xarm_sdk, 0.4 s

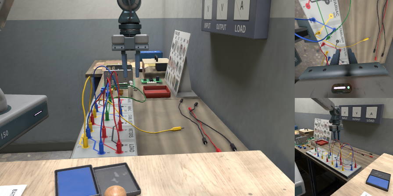R 518 103 183, 1 -7 -100, 99 12 0, 26. Base. Camera 695 -800 354, -13 96 -26, 99 14 -1
arm.set_servo_cartesian([517.8, 103.5, 183.2, 179.8, 4.2, 96.9])
arm.set_gripper_position(200)
base.move(0.0, 0.0, 0.0)

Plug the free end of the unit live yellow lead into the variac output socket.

arm.set_servo_cartesian([599.7, 105.8, 122.0, 179.4, -15.8, 79.9])
